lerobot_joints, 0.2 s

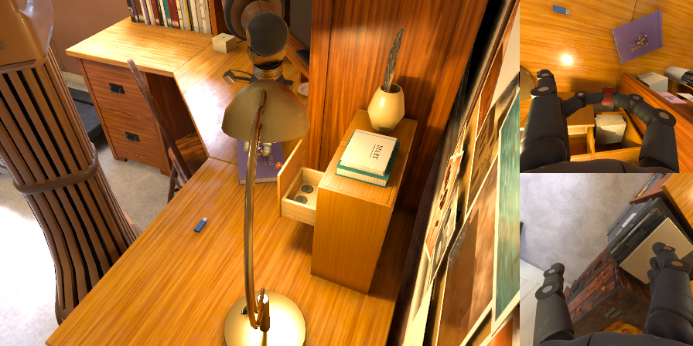R joints 53 0 61 0 -114 -90, 699 -237 354, 0 0 -100, 0 100 0, 126, tips 0 -75 145, 23 74 147, 0 74 147, -23 74 147. L joints -9 79 94 75 -95 -35, 379 609 312, -22 6 -97, -75 62 21, 12, tips 0 17 129, 23 -84 143, 0 -12 131, -23 -78 145. Torso joints 917. Camera 1078 364 816, -71 22 -67, 33 94 -4
{"right_j1.pos": 52.7, "right_j2.pos": 0.0, "right_j3.pos": 61.4, "right_j4.pos": 0.0, "right_j5.pos": -114.2, "right_j6.pos": -90.0, "right_grip.pos": 100, "right_thumb_x.pos": 0.0, "right_thumb_y.pos": -75.3, "right_thumb_z.pos": 145.1, "right_index_x.pos": 23.0, "right_index_y.pos": 73.6, "right_index_z.pos": 146.7, "right_middle_x.pos": 0.0, "right_middle_y.pos": 73.6, "right_middle_z.pos": 146.7, "right_ring_x.pos": -23.0, "right_ring_y.pos": 73.6, "right_ring_z.pos": 146.7, "left_j1.pos": -9.0, "left_j2.pos": 78.6, "left_j3.pos": 94.2, "left_j4.pos": 75.2, "left_j5.pos": -94.6, "left_j6.pos": -34.8, "left_grip.pos": 9, "left_thumb_x.pos": 0.0, "left_thumb_y.pos": 17.5, "left_thumb_z.pos": 129.3, "left_index_x.pos": 23.0, "left_index_y.pos": -83.7, "left_index_z.pos": 143.3, "left_middle_x.pos": 0.0, "left_middle_y.pos": -11.8, "left_middle_z.pos": 130.6, "left_ring_x.pos": -23.0, "left_ring_y.pos": -78.3, "left_ring_z.pos": 145.2, "t1.pos": 916.8}

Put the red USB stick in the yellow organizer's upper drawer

{"right_j1.pos": 52.7, "right_j2.pos": 0.0, "right_j3.pos": 61.4, "right_j4.pos": -0.1, "right_j5.pos": -114.2, "right_j6.pos": -90.0, "right_grip.pos": 100, "right_thumb_x.pos": 0.0, "right_thumb_y.pos": -75.3, "right_thumb_z.pos": 145.1, "right_index_x.pos": 23.0, "right_index_y.pos": 73.6, "right_index_z.pos": 146.8, "right_middle_x.pos": 0.0, "right_middle_y.pos": 73.6, "right_middle_z.pos": 146.8, "right_ring_x.pos": -23.0, "right_ring_y.pos": 73.6, "right_ring_z.pos": 146.8, "left_j1.pos": -3.7, "left_j2.pos": 79.1, "left_j3.pos": 85.9, "left_j4.pos": 78.9, "left_j5.pos": -93.7, "left_j6.pos": -45.2, "left_grip.pos": 0, "left_thumb_x.pos": 0.0, "left_thumb_y.pos": 13.0, "left_thumb_z.pos": 126.8, "left_index_x.pos": 23.0, "left_index_y.pos": -88.7, "left_index_z.pos": 139.5, "left_middle_x.pos": 0.0, "left_middle_y.pos": -6.8, "left_middle_z.pos": 128.1, "left_ring_x.pos": -23.0, "left_ring_y.pos": -79.1, "left_ring_z.pos": 144.3, "t1.pos": 916.6}
